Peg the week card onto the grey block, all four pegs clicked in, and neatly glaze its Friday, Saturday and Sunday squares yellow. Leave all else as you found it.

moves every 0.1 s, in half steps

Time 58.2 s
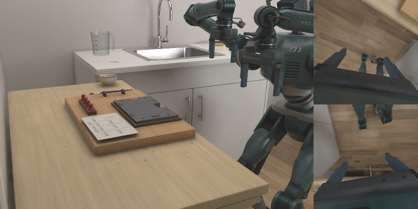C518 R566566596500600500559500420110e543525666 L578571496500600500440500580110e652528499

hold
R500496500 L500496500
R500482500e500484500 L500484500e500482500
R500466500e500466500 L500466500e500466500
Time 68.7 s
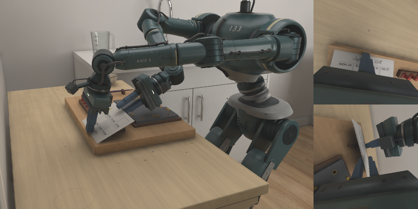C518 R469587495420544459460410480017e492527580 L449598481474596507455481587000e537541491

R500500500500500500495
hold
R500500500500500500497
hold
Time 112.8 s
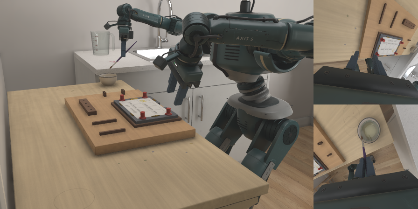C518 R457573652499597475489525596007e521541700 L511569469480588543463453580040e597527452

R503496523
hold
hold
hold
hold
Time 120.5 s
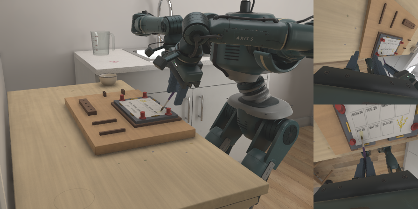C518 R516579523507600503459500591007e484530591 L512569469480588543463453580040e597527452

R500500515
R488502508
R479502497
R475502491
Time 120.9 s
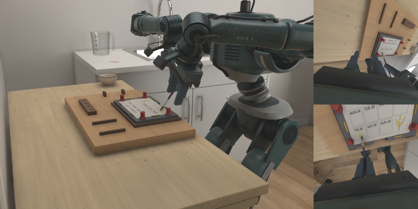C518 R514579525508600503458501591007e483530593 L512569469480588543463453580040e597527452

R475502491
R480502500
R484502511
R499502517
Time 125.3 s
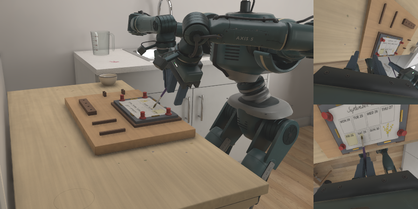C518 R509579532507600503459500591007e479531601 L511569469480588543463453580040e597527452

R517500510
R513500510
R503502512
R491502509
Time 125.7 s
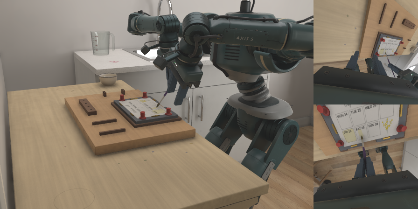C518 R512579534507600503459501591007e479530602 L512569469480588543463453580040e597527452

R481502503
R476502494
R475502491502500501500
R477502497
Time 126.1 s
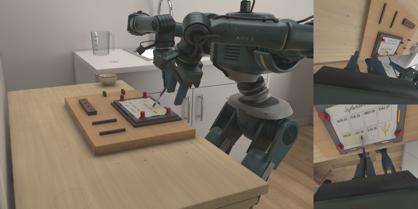C518 R508579534508600503458500591007e479531602 L512569469480588543463453580040e597527452

R482502507
R493502515
R512502516
R528500515
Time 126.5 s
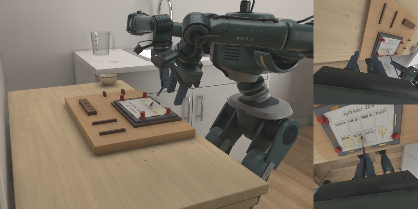C518 R506579536507600503458500591007e478531605 L511569469480588543463453580040e597527452

R533500515
R526500511
R513500506
R507500494
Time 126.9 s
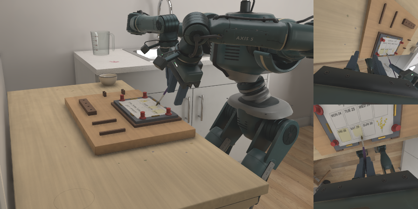C518 R511579538507600503458500591007e478530605 L512569469480588543463453580040e597527452

R510502483
R512502473
R514502469
R511502474
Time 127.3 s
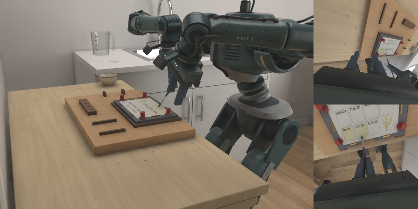C518 R513579534507600504459500591007e480530600 L512569469480588543463453580040e597527452

hold
R494502493
R482502492
R471502487
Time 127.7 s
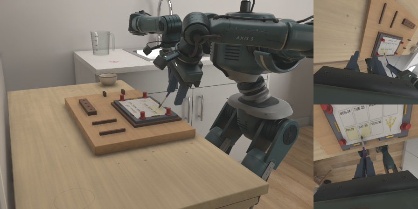C518 R513579531507600503458500591007e480530598 L512569469480588543463453580040e597527452

R465502485
R473502488
R485502493
R492502503
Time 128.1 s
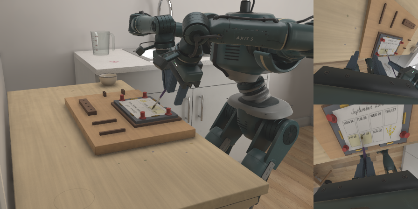C518 R508579529508600503458500591007e480531598 L512569469480588543463453580040e597527452

R491502516
R486502527
R485500533
R488500527
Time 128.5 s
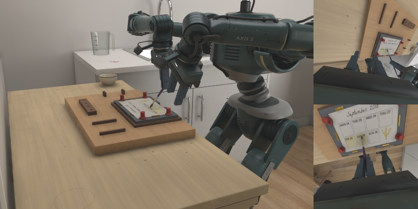C518 R506579533507600503458500591007e478531603 L512569469480588543463453580040e597527452

hold
hold
hold
R500494500
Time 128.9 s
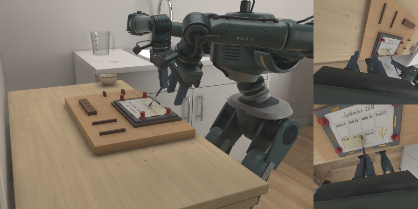C518 R505579535507600503458500591007e478531604 L512569469480588543463453580040e597527452

R499488502
R499486513
R497492523
R496500529
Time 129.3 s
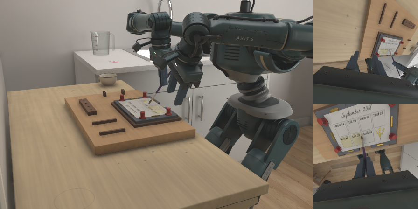C518 R504577537507600503458500591007e477530606 L512569469480588543463453580040e597527452

R496506529
R498510519
R499510508
R502508501
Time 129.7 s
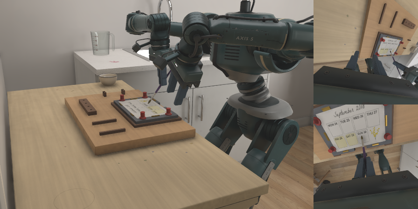C518 R504579541507600503458500591007e476531610 L511569469480588543463453580040e597527452

hold
R500502500
hold
hold
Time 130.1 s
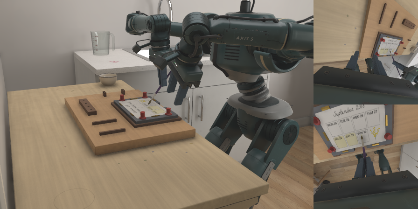C518 R504579541507600503458500591007e476531610 L512569469480588543463453580040e597527452

R504502502
R509502504
R515502507
R518500508
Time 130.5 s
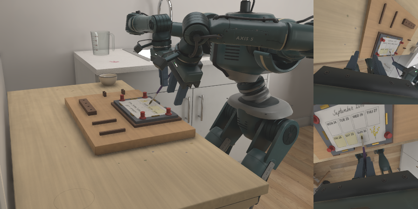C518 R505580542507600503458500591007e476531611 L512569469480588543463453580040e597527452

R513500510
R502500514
R491502511
R482502501
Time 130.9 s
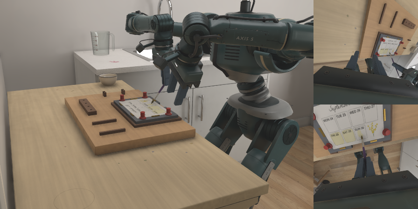C518 R507579544507600503458500591007e476531612 L512569469480588543463453580040e597527452

R477502492
R476502489
R479502497
R483502508
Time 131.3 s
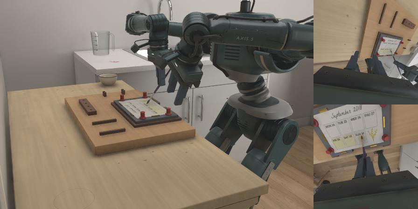C518 R502579543508600503458500591007e476532613 L512569469480588543463453580040e597527452

R495502515
R512500516
R527500514
R531500514
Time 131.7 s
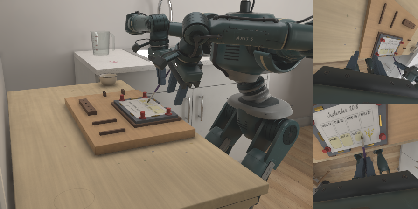C518 R503579546507600503458500591007e475531615 L511569469480588543463453580040e597527452

R526500511
R515502507
R507502494
R508500482
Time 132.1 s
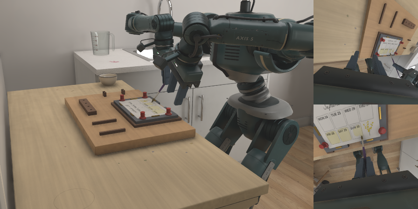C518 R507580548507600503459500591007e475531615 L512569469480588543463453580040e597527452

R512500473
R514502469
R511502474
hold
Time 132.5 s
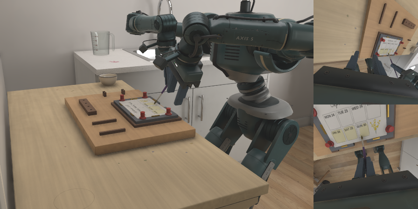C518 R510579542507600504459499591007e477531608 L512569469480588543463453580040e597527452

R494500493
R482500492
R471502487
R467502485
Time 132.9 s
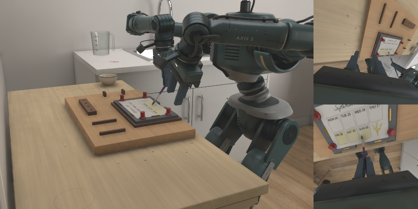C518 R508579540508600503458500591007e477531608 L512569469480588543463453580040e597527452

R473502488
hold
R494502504
R493502515
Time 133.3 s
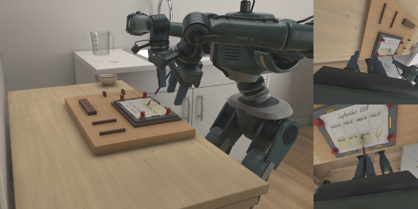C518 R503579539507600503458500591007e477531608 L512569469480588543463453580040e597527452

R489500526
R485500533
R488500527
hold
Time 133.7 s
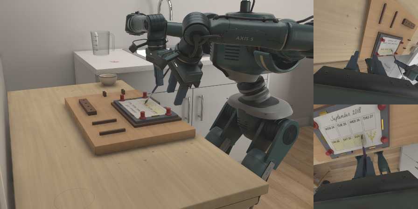C518 R501579544507600503458500591007e475532614 L511569469480588543463453580040e597527452

hold
hold
hold
R500474500
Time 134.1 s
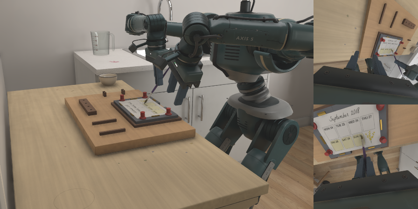C518 R501579544507600503458500591007e475532614 L512569469480588543463453580040e597527452

R497450503499500502500
R477450516495500511500
R456472531491500520500
R442496542488500527500
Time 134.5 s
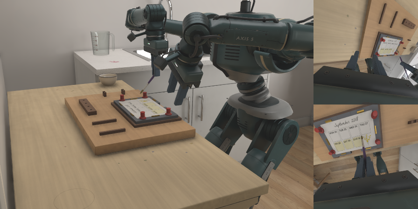C518 R496571548500600500458500591007e475527619 L512569469480588543463453580040e597527452

R435512548486500531500
R432522549485500533500
R430524548485500535500
R430522548485502535500
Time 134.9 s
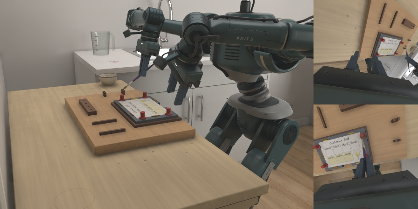C518 R482575558477597490458500591007e475529635 L511569469480588543463453580040e597527452

R430520550485502535500
R431520550485500533500
R432522549485500533500
R432520549485500533500e525522581
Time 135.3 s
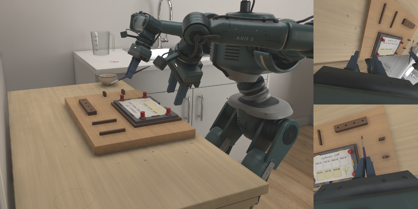C518 R468579568454587480459500591007e478534653 L512569469480588543463453580040e597527452

R432520549485500533500
R435520548485500533500
R439528543484500530500
R454540530490500522500
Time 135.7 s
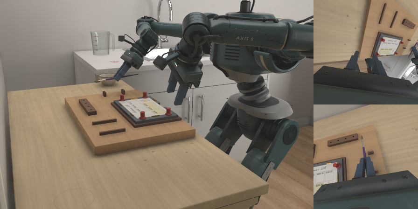C518 R454584578436571471459500591007e484540668 L512569469480588543463453580040e597527452

R469550515494500513500
R484554502
R492550499
R497538497
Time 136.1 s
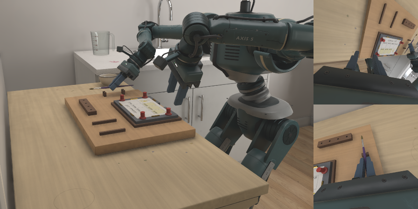C518 R450595580432567470459500591007e486545670 L512569469480588543463453580040e597527452

R498526499
Re498498495
hold
R500500500
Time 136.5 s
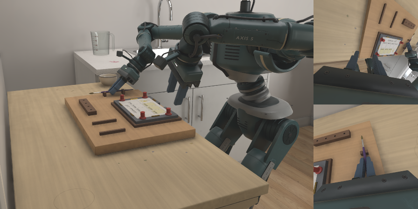C518 R450598580432567470459500591007e485546670 L511569469480588543463453580040e597527452

hold
R500500500500500500517
hold
hold
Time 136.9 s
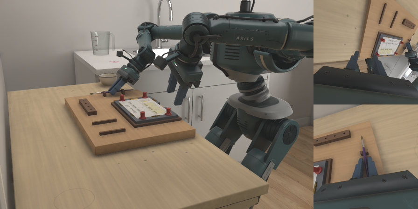C518 R450598580432567470459500591014e485546670 L512569469480588543463453580040e597527452

hold
R500494500500500500517
R500470500
R500442500
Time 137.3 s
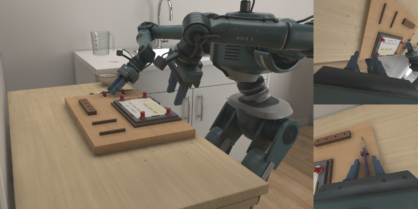C518 R450596579432567470459500591041e485545670 L511569469480588543463453580040e597527452

R504416502
R507400503
R511394505e507456508
R509400504
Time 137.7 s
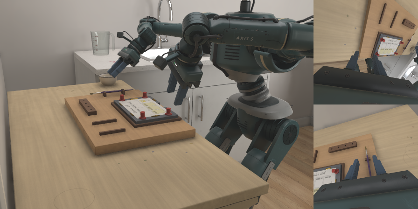C518 R451576580432567469459500591041e487538672 L512569469480588543463453580040e597527452

R505436502
R502476501
hold
hold
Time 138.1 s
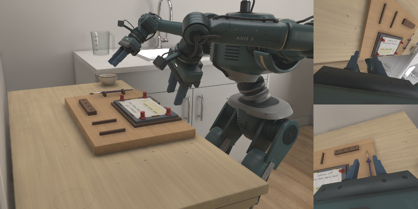C518 R452568580433567469459500591041e487535672 L511569469480588543463453580040e597527452

R500500500
hold
hold
hold
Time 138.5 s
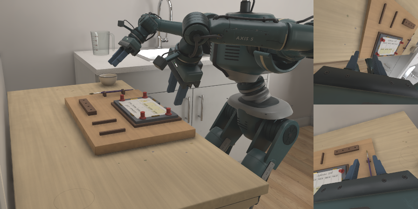C518 R452568580433567469459500591041e487535672 L511569469480588543463453580040e597527452

hold
hold
hold
hold
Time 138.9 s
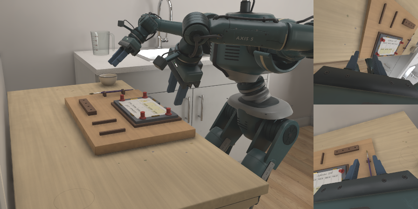C518 R452568580432567469459500591041e487535672 L512569469480588543463453580040e597527452

done
